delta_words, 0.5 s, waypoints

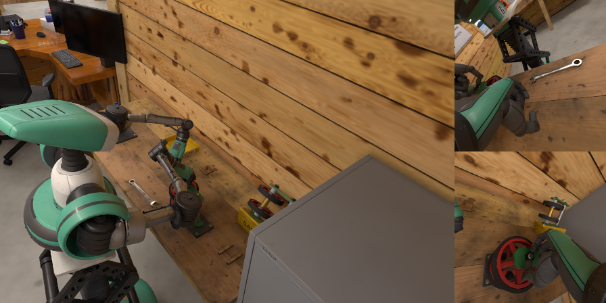R -116 1040 1077, -1 100 0, 99 1 11, 7, tips 17 31 107, 18 61 107, 6 45 63, -10 43 56, -22 42 51. L -189 1096 1261, -1 100 1, 43 0 90, 17, tips 17 -24 107, 17 -70 108, 7 -43 74, -10 -40 66, -21 -39 60. Base. Camera 1218, 5 62 79, 100 -7 0

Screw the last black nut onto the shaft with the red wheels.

R left 1 away 1 tipnear 1 cw 21 open 6t500495500i499505500m500500501r500500500l500500500 L away 1 tipaway 0t500500500i500500500m500499499r500499499l500500499 B500500500
